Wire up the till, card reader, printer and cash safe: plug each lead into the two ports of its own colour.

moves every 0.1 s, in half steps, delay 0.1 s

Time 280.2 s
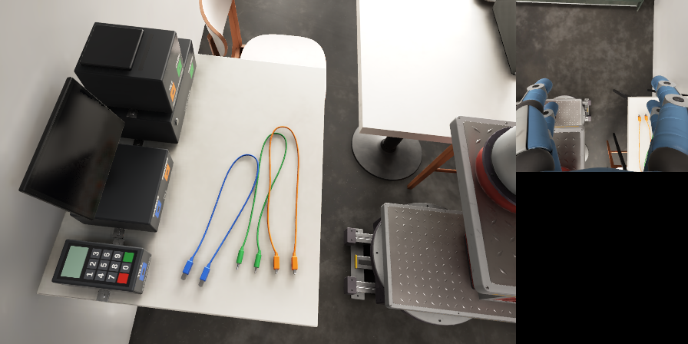C566 R583589229492592462400494508126t518426647i518574647m482574647r482426647e635487321

hold
R487508509496502500500t500504500i500496500m500496500r500504500
R466522522491504500500t500507500i500493500m500493500r500507500
R446538534487506500500t500510500i500490500m500490500r500510500
R431548541487506500500t500510500i500490500m500490500r500510500
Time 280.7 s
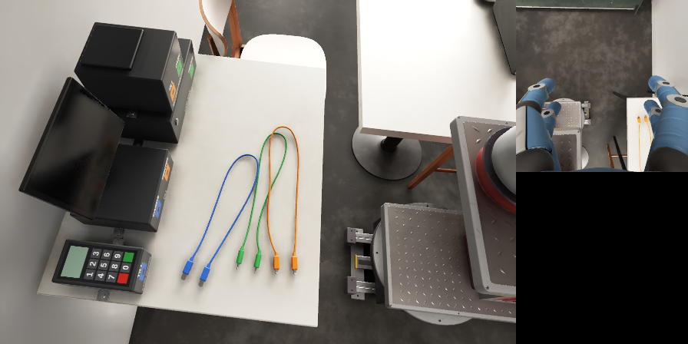C566 R579592231491590458401495510120t518432647i518568647m482568647r482432647e635487321

R422554546487506502500t500509500i500490500m500490500r500510500
R420556547490506503500t500507500i500490500m500490500r500510500
R423556548490506503500t500505500i500489500m500489500r500511500
R422556546489506501500t500505500i500489500m500489500r500511500
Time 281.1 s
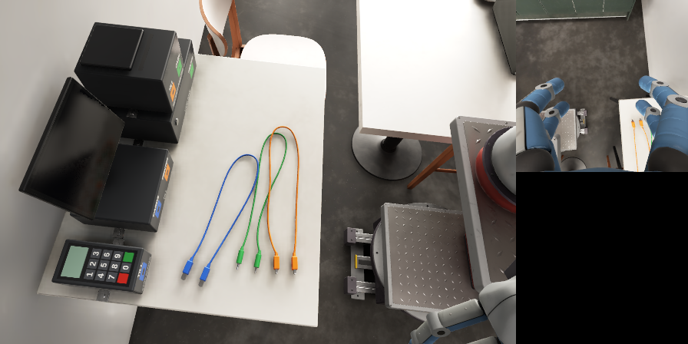C566 R563603240489586451401496515096t518443647i518555647m482555647r482445647e629487314

R422554546489506501500t500506500i500489500m500489500r500511500
R422554546490506503500t500507500i500489500m500489500r500511500
R424554545488504504500t500508500i500489500m500489500r500511500
R422556546488504504500t500509500i500489500m500489500r500511500
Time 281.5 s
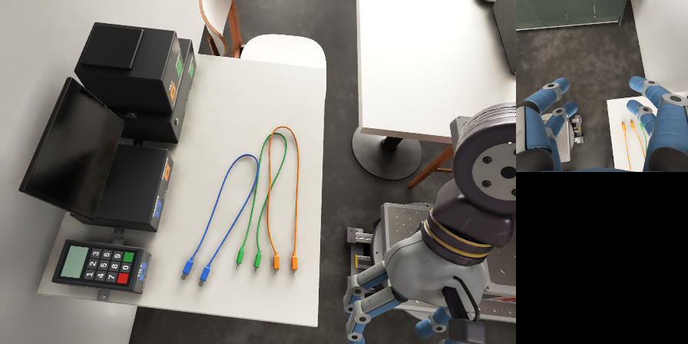C566 R546614250486582444402497520076t518451647i518542647m482542647r482458647e612489307

R422556546487506502500t500509500i500488500m500488500r500512500
R424556545487506502500t500508500i500488500m500488500r500512500
R424554545488506504500t500509500i500488500m500488500r500512500
R424554545490506503500t500510500i500488500m500488500r500512500
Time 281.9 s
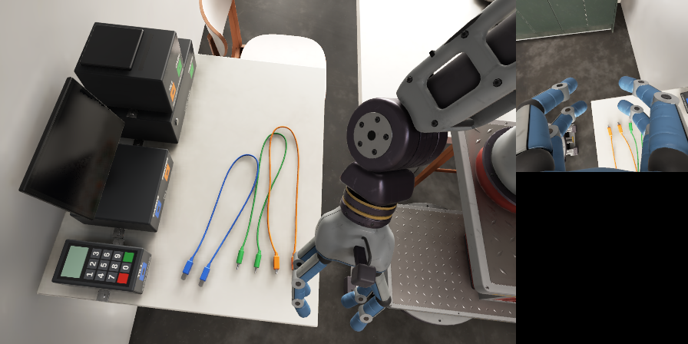C566 R529626259483576437403498524051t518461647i518529647m482529647r482471647e589496307

R422554546490506503500t500511500i500494500m500494500r500506500
R422556546487506502500t500511499i500495499m500495499r500505499
R424556545487506502500t500511499
R424556545488504504500t500506500
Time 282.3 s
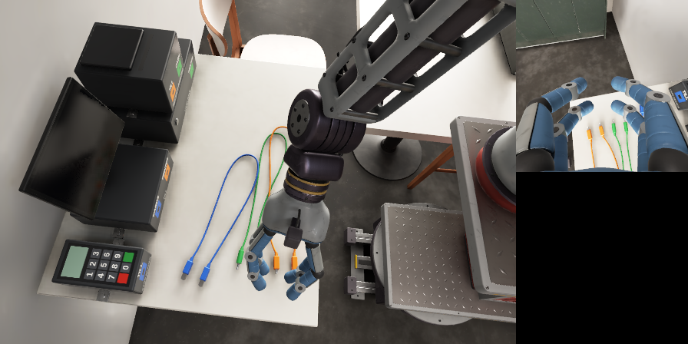C566 R512637269479570432404499528029t518475647i518520647m482520647r482480647e569507312

R424554545490504503500t500505500i500499500m500499500r500501500
R422554546490506503500t500503499i500493498m500493498r500507498
R423556543490506503500t500513495i500479492m500479492r500521492
R425558542490506503500t500502499i500497499m500497499r500503499
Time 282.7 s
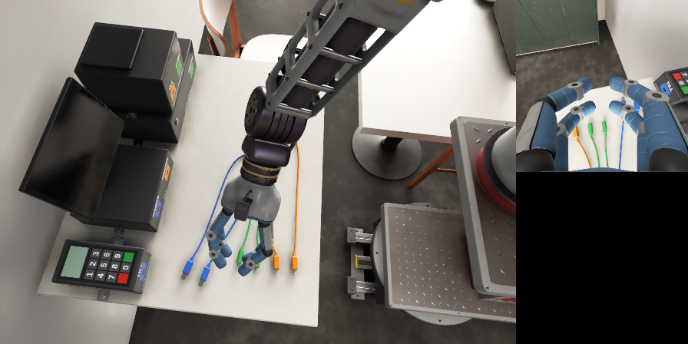C566 R496648278476564427405499531017t518482646i518515645m482515645r482485645e553521320

R427562541490504503500t500498502i500507503m500507503r500493503
R428564539491504504500t500494503m500511504r500489504
R433568531493504504500i500507502
R441570525494504501500
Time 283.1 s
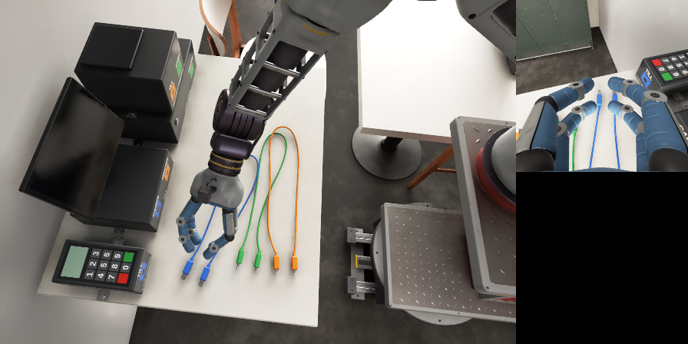C566 R480661286473558423406500533018t518482646i518517647m482517646r482483646e541539328

R456564515
R476552505498502501500
R490530498
R497514499
